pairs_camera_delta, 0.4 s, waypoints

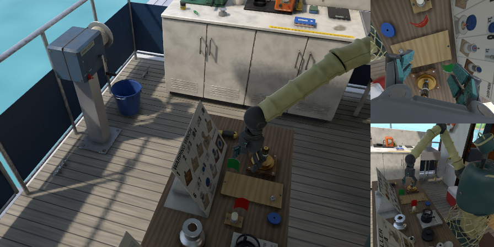R 253 151 1257, 0 73 68, -67 -50 54, 88. Camera 1960, 0 -74 -68

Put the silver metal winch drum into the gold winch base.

position x=-101 y=+66 z=-92 rotation rx=-0.3 ry=-3.6 rz=-2.5
